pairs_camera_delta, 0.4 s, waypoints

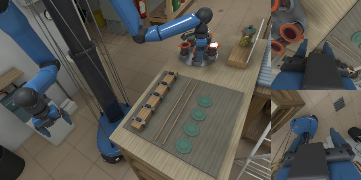R -354 175 735, 19 66 73, -84 49 -23, 94. L 357 -195 895, 18 66 73, -16 75 -64, 56. Base. Camera 719, -19 -66 -73

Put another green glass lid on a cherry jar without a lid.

R: position x=+0 y=+0 z=+0 | L: position x=-3 y=+132 z=-63 rotation rx=+2.9 ry=+11.6 rz=+12.4 | base forward=+0 left=+0 turn_left=+0.0
